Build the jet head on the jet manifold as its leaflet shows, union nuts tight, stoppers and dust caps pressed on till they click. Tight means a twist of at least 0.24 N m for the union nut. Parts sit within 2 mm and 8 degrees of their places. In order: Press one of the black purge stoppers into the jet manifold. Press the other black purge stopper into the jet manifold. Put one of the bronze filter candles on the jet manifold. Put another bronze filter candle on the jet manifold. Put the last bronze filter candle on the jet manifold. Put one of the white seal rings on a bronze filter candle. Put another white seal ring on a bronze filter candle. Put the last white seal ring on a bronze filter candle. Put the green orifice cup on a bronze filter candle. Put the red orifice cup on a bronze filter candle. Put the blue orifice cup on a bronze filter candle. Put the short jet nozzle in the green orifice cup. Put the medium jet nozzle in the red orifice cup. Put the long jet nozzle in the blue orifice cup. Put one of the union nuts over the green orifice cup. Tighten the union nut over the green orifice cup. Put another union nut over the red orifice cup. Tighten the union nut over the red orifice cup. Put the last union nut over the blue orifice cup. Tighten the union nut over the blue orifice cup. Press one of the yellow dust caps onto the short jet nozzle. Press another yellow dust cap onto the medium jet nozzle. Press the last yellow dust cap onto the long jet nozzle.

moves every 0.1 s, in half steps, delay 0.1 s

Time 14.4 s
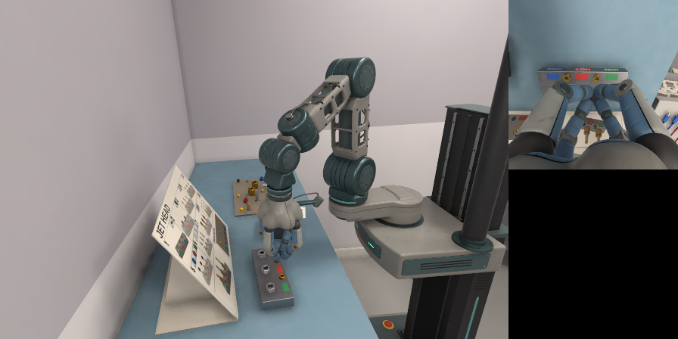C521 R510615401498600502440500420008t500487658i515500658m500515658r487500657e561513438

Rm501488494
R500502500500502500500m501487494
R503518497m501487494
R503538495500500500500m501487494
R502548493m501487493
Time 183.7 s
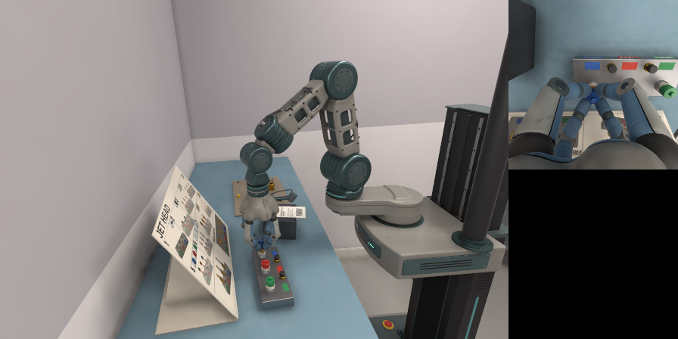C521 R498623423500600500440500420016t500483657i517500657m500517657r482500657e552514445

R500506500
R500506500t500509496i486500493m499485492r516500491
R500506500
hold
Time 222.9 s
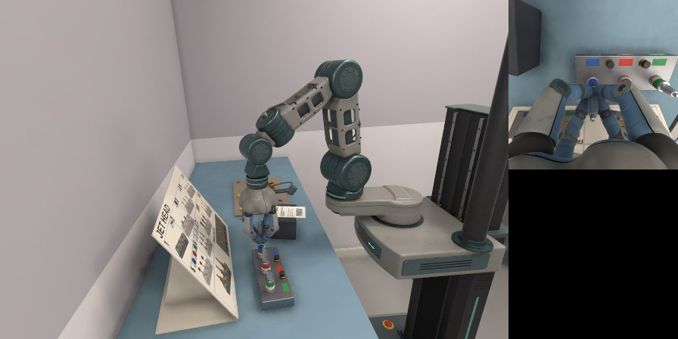C521 R498617423500600500439500421009t500485657i514500658m500513657r486500657e555514446

Ri484499491r515499492
Ri484499491r515499492
Ri484499491r515499492
Ri484499491r515499492
R502502499i484498491r515498492
R503504500i484498491r515498492
R503508500i484498491r515498492
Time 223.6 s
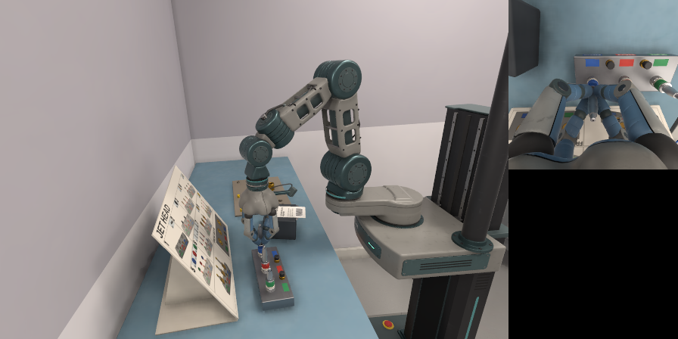C521 R498618423500600500439500421009t500485657i513500658m500513657r486500657e554514445

R500508500i484498491r515498492
R500508500i484498491r515498492
R500508500i484498491r515498492
R500506500i484498491r515498492
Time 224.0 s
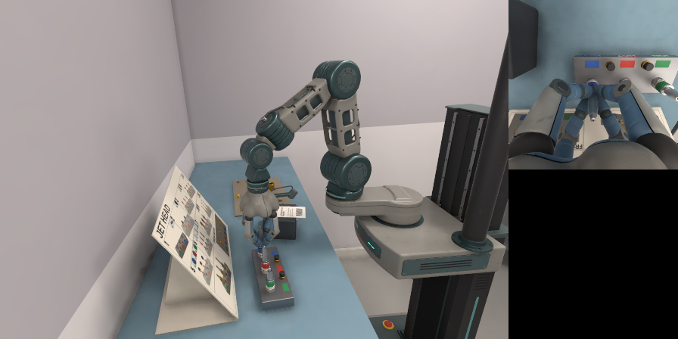C521 R498620423500600500439500421009t500485657i513500658m500513657r486500657e554514445

Ri484498491r515498492
R500502500i484498491r515498492
Ri484498491r515498492
Ri484498491r515498492
Rt500507497i488499494m500490495r512499494
Rt500502499i496499498m500496498r504499498
Rt500499500i501500500m500501500r499500500
Rt500497500i503500500m500503500r497500500
Rt500495500i505500500m500505500r495500500
Rt500484500i518500499m500517499r484500499
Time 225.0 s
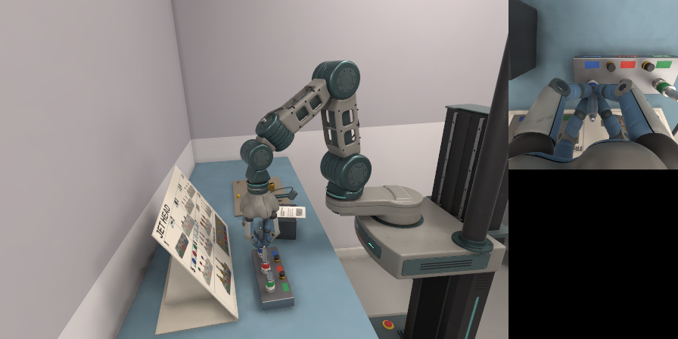C521 R498621423500600500439500421012t500484657i515500658m500515657r484500658e553514445

Rt500487500i516500500m500516500r486500500
Ri511500500m500511500r490500500
hold
hold
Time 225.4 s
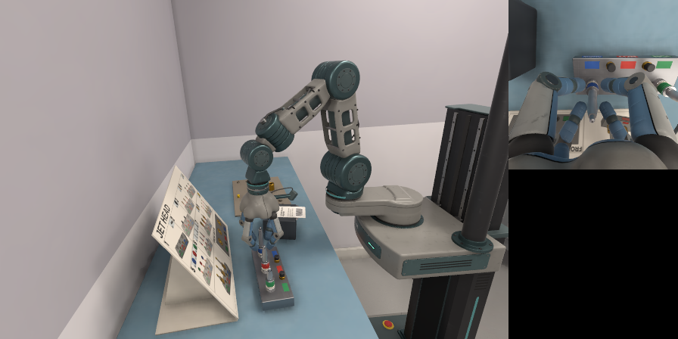C521 R498621423500600500439500421041t500470657i530500658m500530657r470500657e553514445

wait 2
R500488500
R500472500
R500454500
R500444503
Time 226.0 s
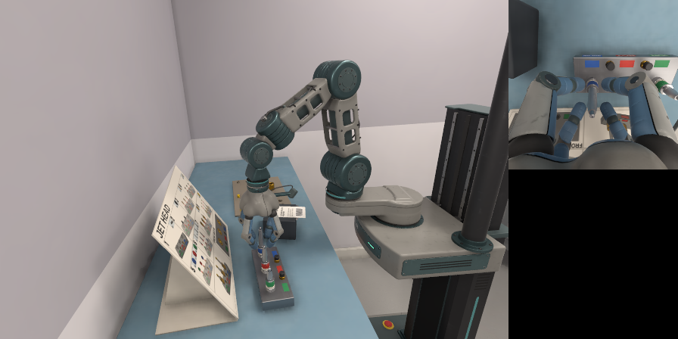C521 R498618423500600500439500421042t500469657i531500658m500530657r470500657e555514446

R499444514
R498448531
R494458561
R495468589
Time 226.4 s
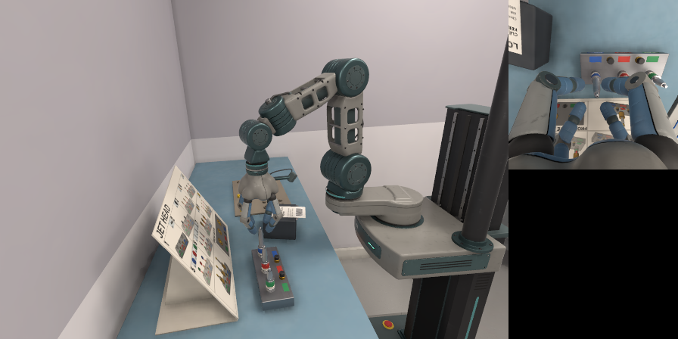C521 R498607426499600500439499421042t500469657i531500658m500530657r470500657e561513449

R492480607
R491486613
R493494614
R493498614
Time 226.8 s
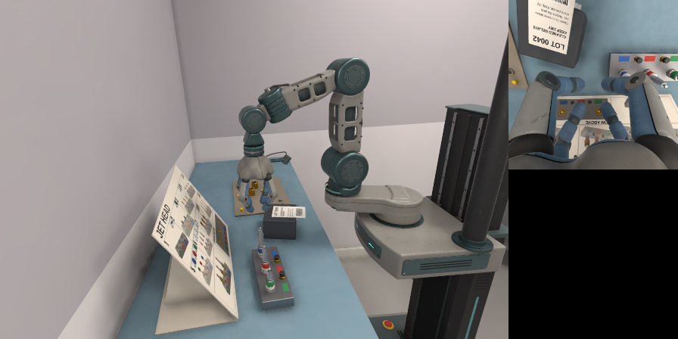C521 R496601447499600499439499421042t500469657i531500658m500530657r470500657e564513457

R491498616500502500500
R491500616
R491500616
R493500614
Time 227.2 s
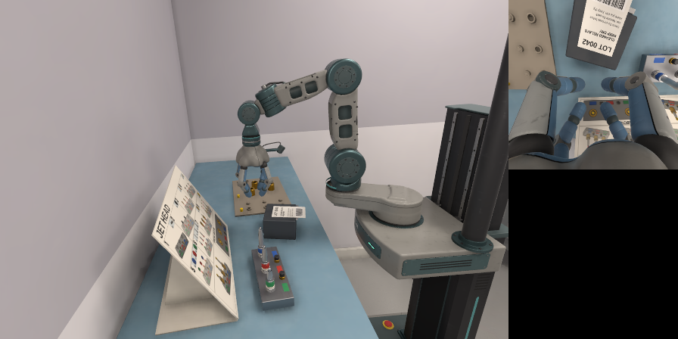C521 R494601472500600499439499421042t500469657i531500658m500530657r470500657e563513465

R491500613
R491500613
R491502616
R491504616503502500500
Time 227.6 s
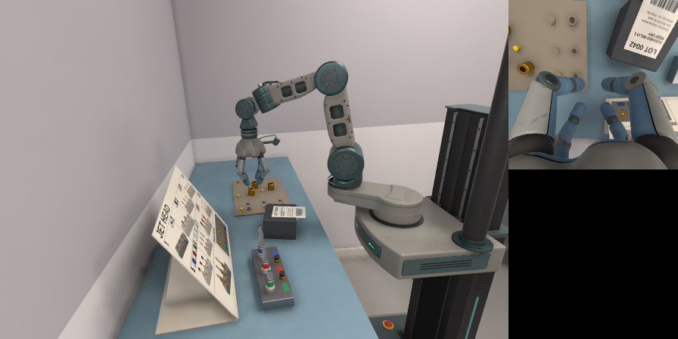C521 R492601496500600499439499421042t500469657i531500658m500530657r470500657e558514475

R493508614
R490514611
R492524610
R492534602
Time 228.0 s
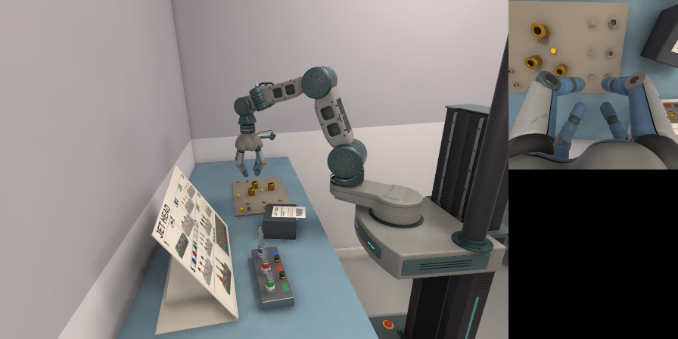C521 R491603520500600499438500421042t500469657i531500658m500530657r470500657e551519487

R494544579
R494548555
R496542530
R499532511
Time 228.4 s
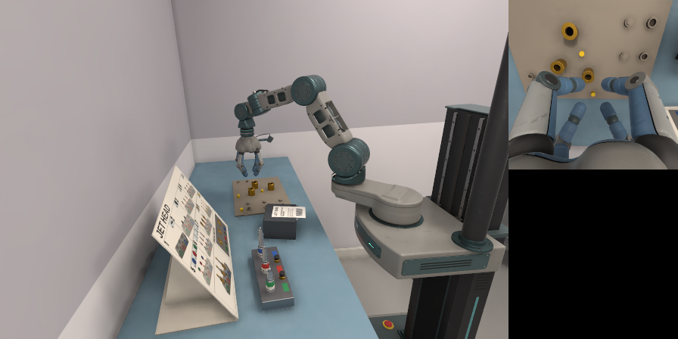C521 R489611538500600499438500421042t500469657i531500658m500530657r470500657e545525498

R498518501
hold
hold
hold
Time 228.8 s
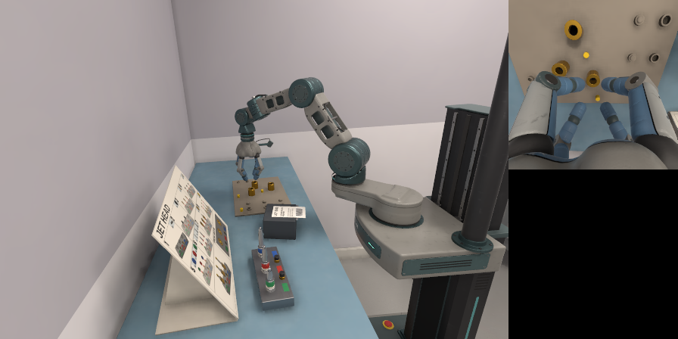C521 R489616540500600500438500422042t500469657i531500658m500530657r470500657e544527500

R502518499
R503540500
R501554502
R500556500
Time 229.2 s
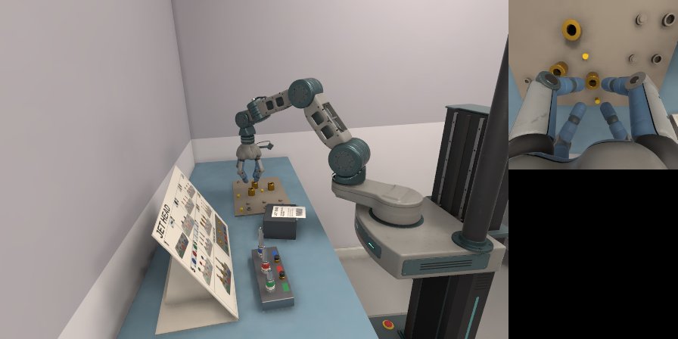C521 R489620540500600500438500422042t500469657i531500658m500530657r470500657e543527500

R500548500
R500536500
R500524500
R500518500
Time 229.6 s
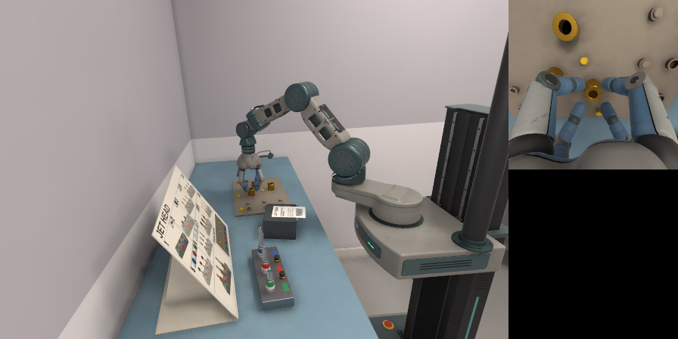C521 R489630540500600500438500422042t500469657i531500658m500530657r470500657e540530502

R502510499
hold
hold
Rt500504500i494500500m500496500r505500500
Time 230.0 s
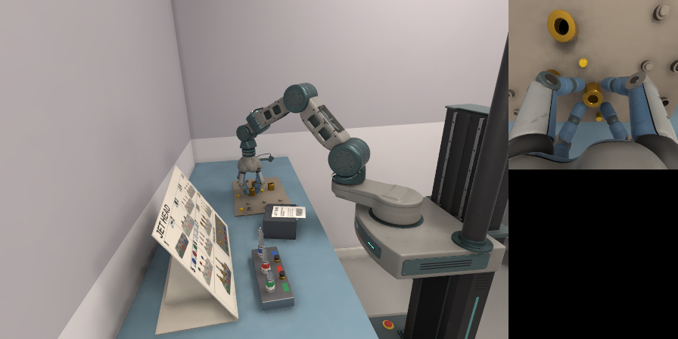C521 R489633540500600500438500422042t500469657i531500658m500530657r470500657e540531503

hold
Rm500496500r505500500
Rt500504500i494500499m500496500r505500500
Rt500504500i494500500m500496500r505500500
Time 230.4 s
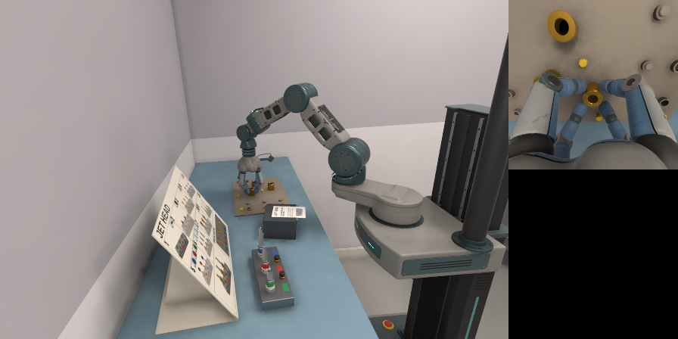C521 R489633540500600500438500422034t500473657i525500658m500526657r474500657e540531503

Rt500504500m500496500r505500500
Rt500504500i501500500m500496500r501500500
Rt500499500i501500499m500495500r500500499
Rt500503499i492500497m500496498r507500497
Rt500508496i483500493m500488494r516500493
Rt500514493i476500489m500480489r523500489
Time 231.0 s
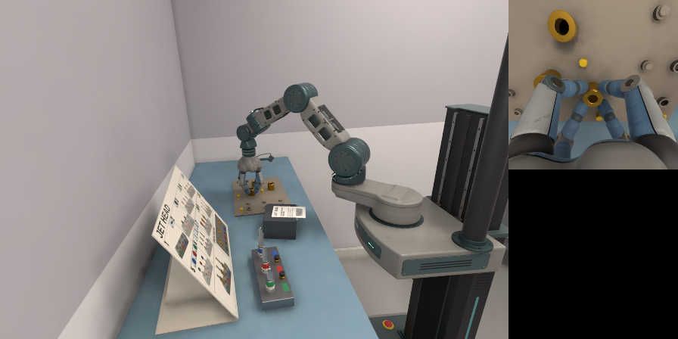C521 R489632540500600500438500422027t500476657i523500658m500522658r476500658e540531503

Rt500515493i476500488m500479489r524500488
hold
Rt500513494
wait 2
R500480500
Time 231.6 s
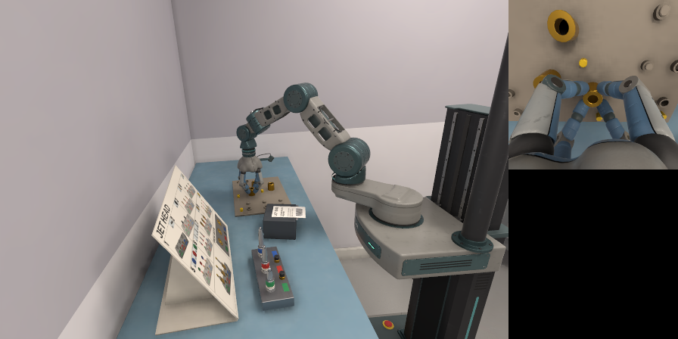C521 R489633540500600500438500422024t500478656i521500657m500521657r478500657e540531503

R500458497
R501430489
R500412479
R502404459500496500500
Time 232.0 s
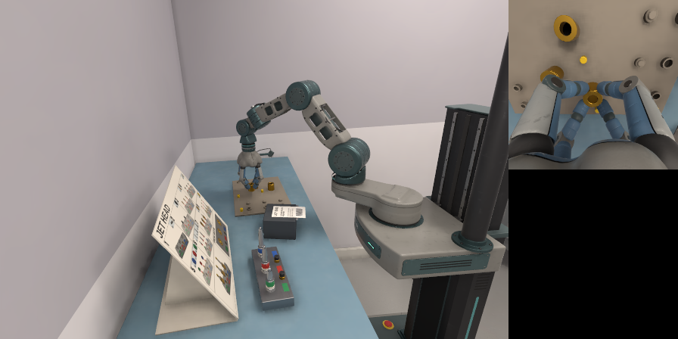C521 R489624539500600500438500422024t500478656i521500657m500521657r478500657e542528500

R505408441
R506424418499494498500e538466452
R506440403499492498500
R508458396499490498500
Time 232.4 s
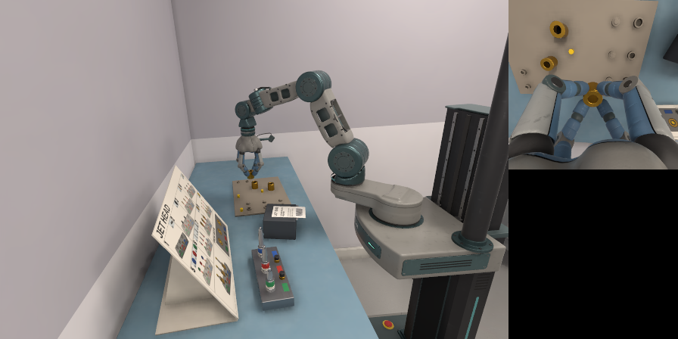C521 R490606527499600500440500420024t500478656i521500658m500521657r478500657e550520491

R507472388499490498500
R506486384499490498500
R508494383499492498500
R508498383499492498500
